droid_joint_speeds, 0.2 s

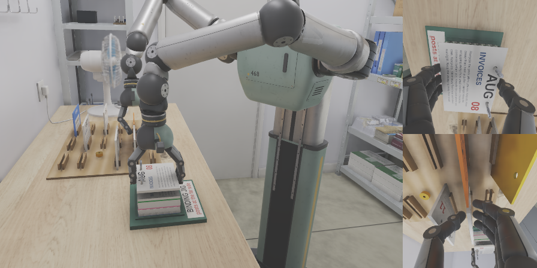R joints -26 132 0 124 -23 16 -2, 463 -319 103, 18 30 -94, -85 52 0, 12, tips 0 -17 145, 23 14 147, 0 13 147, -23 14 147. L joints 108 -1 -121 70 -67 28 -50, 593 -3 90, -2 1 -100, 85 -52 -2, 100, tips 0 60 145, 23 -58 147, 0 -59 147, -23 -59 147. Torso joints 774. Base. Camera 1026 614 485, -65 -68 -34, -73 68 3

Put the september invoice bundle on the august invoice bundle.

[0.00, 0.00, 0.00, 0.00, 0.00, 0.00, 0.00, 0.98, 0.000, 0.013, 0.000, 0.000, -0.014, 0.000, 0.000, -0.019, 0.001, 0.000, -0.014, 0.000, -0.06, 0.00, -0.02, 0.00, 0.04, -0.05, 0.01, 0.32, 0.000, 0.000, 0.000, 0.000, 0.000, 0.000, 0.000, 0.000, 0.000, 0.000, 0.000, 0.000, 0.000, 0.000, 0.000, 0.00]
